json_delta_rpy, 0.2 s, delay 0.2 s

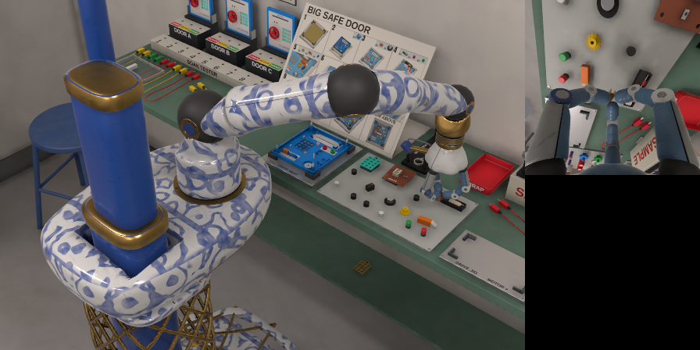R 441 -360 52, 0 -1 -100, 98 -20 1, 9, tips 0 -13 132, 11 6 133, -10 6 133. Base. Camera -719 -900 1061, 57 54 -61, 68 -73 -2

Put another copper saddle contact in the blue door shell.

{"arm": {"position": {"x": -7.8, "y": 47.7, "z": 0.2}, "rotation": {"roll": 0.0, "pitch": 0.0, "yaw": 1.4}, "grip": 0.00}}
